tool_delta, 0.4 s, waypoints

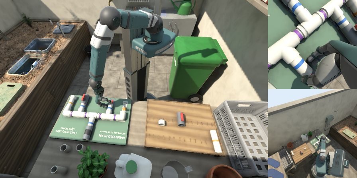R -212 788 467, 60 80 0, -80 60 0, 39, tips 15 20 124, 24 74 125, 6 74 125. Base. Camera 1732, -2 79 61, 100 2 0

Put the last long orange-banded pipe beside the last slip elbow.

R487489477500500500501t500500500i500500500m500500500 B500500500
